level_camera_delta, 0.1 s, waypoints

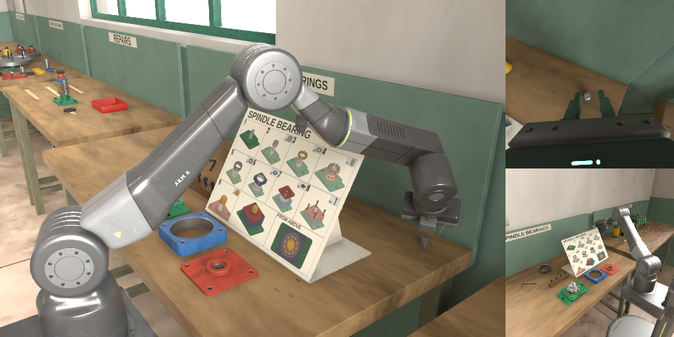R 391 517 939, 27 77 58, 91 0 -42, 30. Base. Camera 576, -1 37 93, 100 2 0

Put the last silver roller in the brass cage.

R498499502 B500500501
